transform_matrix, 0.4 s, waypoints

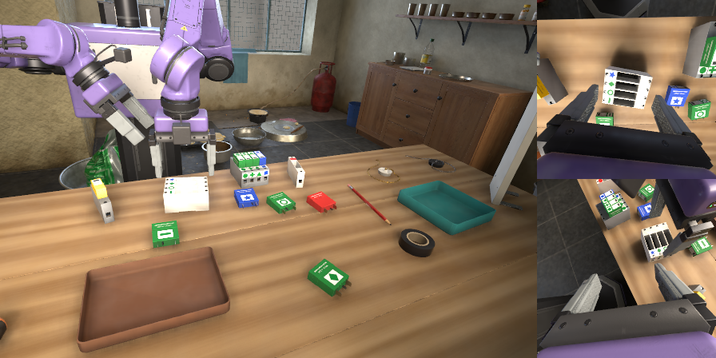R 395 48 135, 8 61 -79, 99 -13 0, 94. L 503 137 84, -7 1 -100, 3 100 0, 94. Camera 1096 146 382, -85 25 -47, 24 97 7
right matrix: 0.104 0.991 0.080 0.395 0.783 -0.131 0.608 0.048 0.613 -0.001 -0.790 0.135; gripper: 0.094
left matrix: -0.997 0.032 -0.075 0.503 0.032 0.999 0.006 0.137 0.075 0.003 -0.997 0.084; gripper: 0.094

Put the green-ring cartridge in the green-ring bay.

right matrix: 0.104 0.991 0.079 0.395 0.783 -0.131 0.608 0.048 0.613 -0.001 -0.790 0.135
left matrix: -0.997 0.030 -0.074 0.503 0.030 1.000 0.003 0.137 0.074 0.000 -0.997 0.046
